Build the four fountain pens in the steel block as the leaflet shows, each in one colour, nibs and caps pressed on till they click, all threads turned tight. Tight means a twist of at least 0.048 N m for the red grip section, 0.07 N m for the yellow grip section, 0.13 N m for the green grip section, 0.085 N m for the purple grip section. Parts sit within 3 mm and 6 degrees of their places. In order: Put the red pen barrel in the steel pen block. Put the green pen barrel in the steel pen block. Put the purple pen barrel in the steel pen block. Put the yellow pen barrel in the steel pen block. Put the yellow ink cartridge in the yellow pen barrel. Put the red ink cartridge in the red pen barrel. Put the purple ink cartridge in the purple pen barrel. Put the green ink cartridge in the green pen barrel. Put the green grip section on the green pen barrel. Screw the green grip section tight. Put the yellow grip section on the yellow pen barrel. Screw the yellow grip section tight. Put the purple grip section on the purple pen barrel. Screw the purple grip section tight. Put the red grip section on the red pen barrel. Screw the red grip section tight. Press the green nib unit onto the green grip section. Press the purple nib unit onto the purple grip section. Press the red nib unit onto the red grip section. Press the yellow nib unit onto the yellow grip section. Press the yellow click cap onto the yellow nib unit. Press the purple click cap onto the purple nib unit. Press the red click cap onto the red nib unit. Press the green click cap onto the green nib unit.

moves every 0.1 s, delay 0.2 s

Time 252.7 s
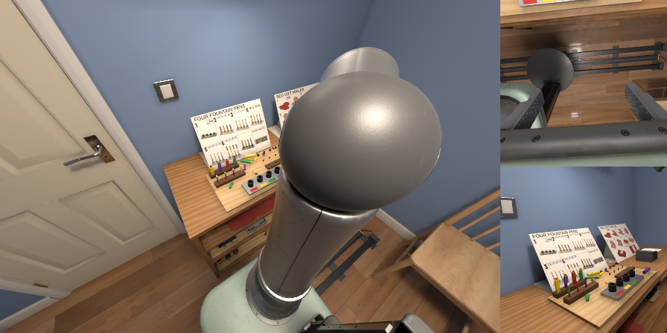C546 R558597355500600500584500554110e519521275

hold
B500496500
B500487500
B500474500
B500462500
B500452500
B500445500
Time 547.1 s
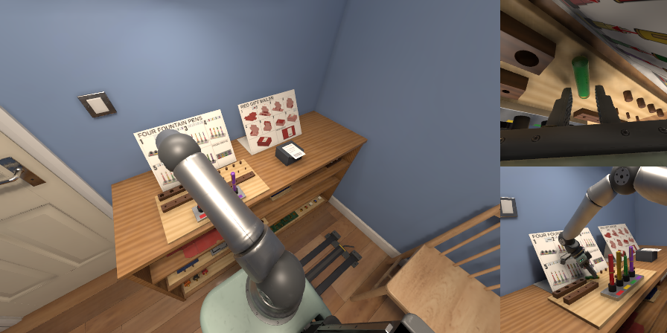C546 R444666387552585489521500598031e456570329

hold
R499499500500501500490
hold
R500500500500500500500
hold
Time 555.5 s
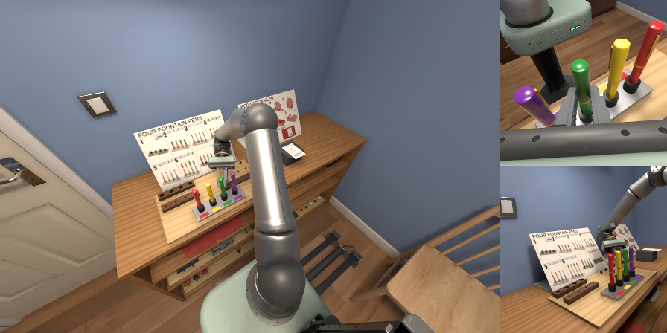C546 R470644359504552415400500495022e506559348

hold
hold
hold
R500488500
R500476500
R500471500
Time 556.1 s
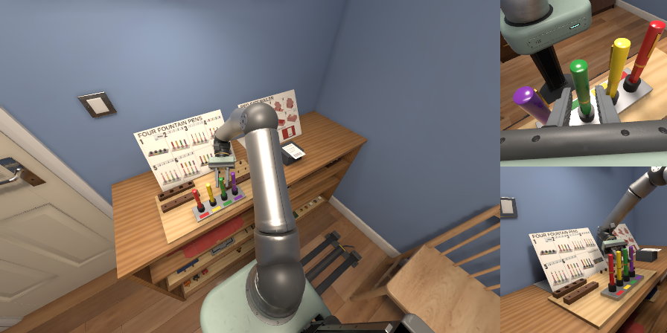C546 R470645359504553415400500495031e506559348

R500470500501501500515
R500468500504500500500
R500467501509500501540
R499468503517500501540
R500470504523500501535
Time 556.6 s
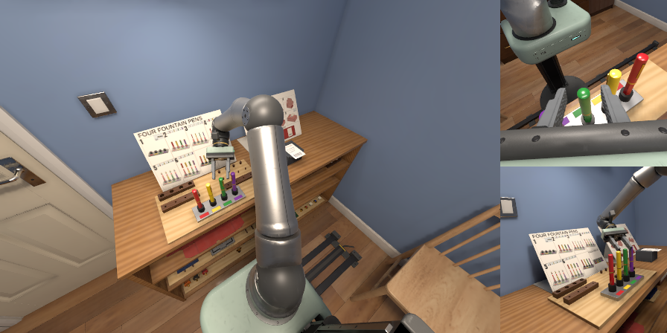C546 R470627359504557418400500495060e508548338

R500476504522500501500
R500483503516500500500
R500491502508500500500
R500497501
hold
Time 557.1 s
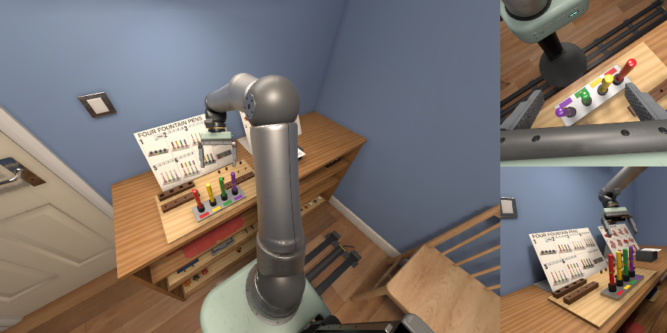C546 R470614361503582443400500496110e510534321

hold
hold
hold
hold
hold
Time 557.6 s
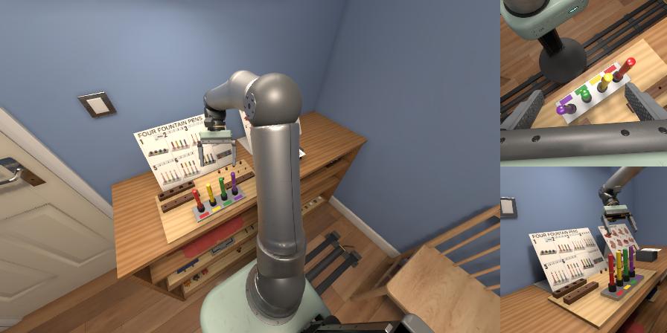C546 R470614361503582443400500496110e510534321

hold
hold
hold
hold
hold
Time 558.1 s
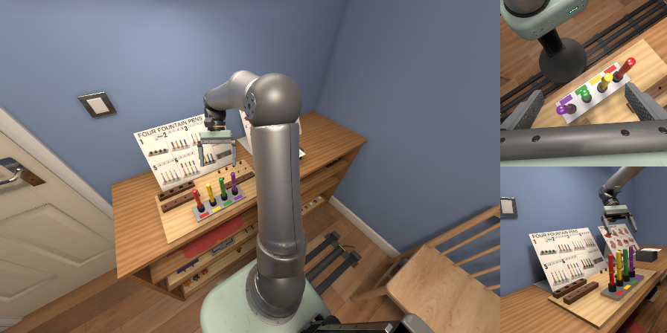C546 R470614361503582443400500496110e510534321

done
